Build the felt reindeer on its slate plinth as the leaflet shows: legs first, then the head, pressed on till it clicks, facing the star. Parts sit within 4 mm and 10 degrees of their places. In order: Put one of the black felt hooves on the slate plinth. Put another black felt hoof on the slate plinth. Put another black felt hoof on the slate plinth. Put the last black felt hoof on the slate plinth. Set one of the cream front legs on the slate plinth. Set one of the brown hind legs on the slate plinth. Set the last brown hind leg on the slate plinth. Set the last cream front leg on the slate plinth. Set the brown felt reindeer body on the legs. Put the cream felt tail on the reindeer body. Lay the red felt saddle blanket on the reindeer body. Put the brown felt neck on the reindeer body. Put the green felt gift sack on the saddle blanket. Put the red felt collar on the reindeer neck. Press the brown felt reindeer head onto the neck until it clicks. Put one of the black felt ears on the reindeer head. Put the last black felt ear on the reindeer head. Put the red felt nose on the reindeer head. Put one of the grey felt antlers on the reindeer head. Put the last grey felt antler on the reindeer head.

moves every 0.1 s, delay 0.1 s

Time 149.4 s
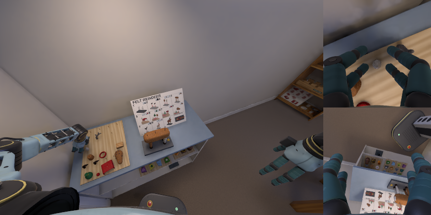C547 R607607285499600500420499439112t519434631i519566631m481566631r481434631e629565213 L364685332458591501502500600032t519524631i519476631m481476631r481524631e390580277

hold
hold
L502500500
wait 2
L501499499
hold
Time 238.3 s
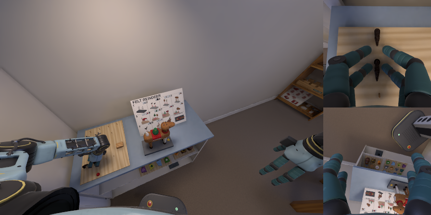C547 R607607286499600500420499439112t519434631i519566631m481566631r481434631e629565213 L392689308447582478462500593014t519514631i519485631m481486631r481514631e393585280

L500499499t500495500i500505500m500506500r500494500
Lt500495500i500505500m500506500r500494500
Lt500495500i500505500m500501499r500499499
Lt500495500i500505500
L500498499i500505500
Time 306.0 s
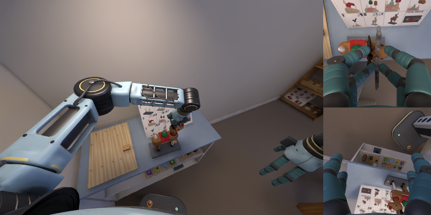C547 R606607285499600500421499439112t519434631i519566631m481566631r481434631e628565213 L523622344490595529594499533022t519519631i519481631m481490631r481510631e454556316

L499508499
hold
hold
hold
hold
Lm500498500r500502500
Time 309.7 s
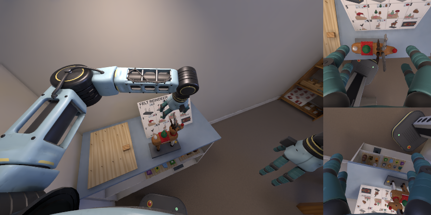C547 R606607285499600500421499439112t519434631i519566631m481566631r481434631e628565213 L513599343491595530594499533108t519562632i519438632m481438632r481562632e442545316

L440472494e445489490
L441473495e447490487
L444476494e449491484
L457489496
L472503496
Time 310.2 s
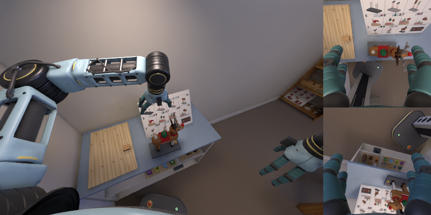C547 R607607285499600500421499439112t519434631i519566631m481566631r481434631e628565213 L492589341491595530594498533112t519566631i519434631m481434631r481566631e421542311

L486509498
hold
L498504499500500500500
hold
hold
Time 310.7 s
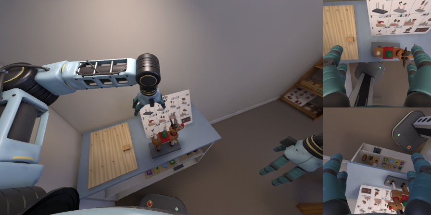C547 R607607285499600500421499439112t519434631i519566631m481566631r481434631e628565213 L489592340491595530594499533112t519566631i519434631m481434631r481566631e418543310

hold
hold
hold
hold
hold
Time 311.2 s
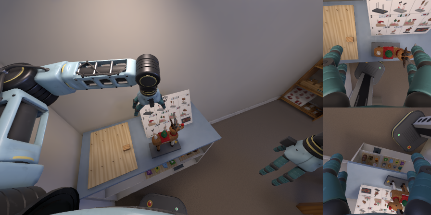C547 R607607285499600500421499439112t519434631i519566631m481566631r481434631e628565213 L489592340491595530594499533112t519566631i519434631m481434631r481566631e418543310

hold
hold
hold
hold
hold
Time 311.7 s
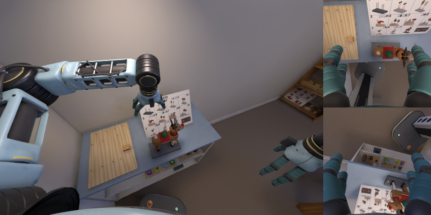C547 R607607285499600500421499439112t519434631i519566631m481566631r481434631e628565213 L489592340491595530594499533112t519566631i519434631m481434631r481566631e418543310

done
